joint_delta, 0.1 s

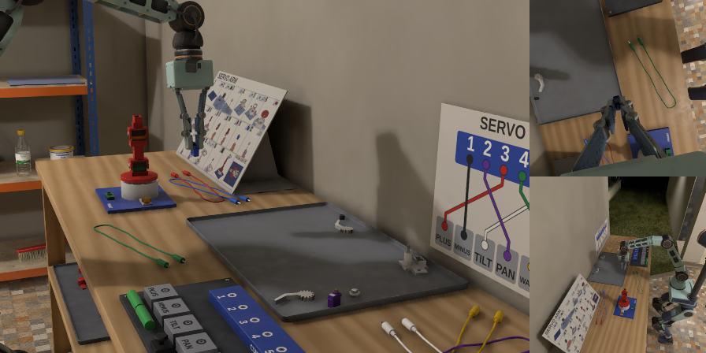R joints 4 27 8 80 -14 74 -84, 569 -30 220, 0 -16 -99, -100 -2 0, 11. Torso joints 287. Base. Camera 91 -1502 540, 39 88 -25, 91 -40 1

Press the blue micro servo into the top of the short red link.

R450487514490504537562489
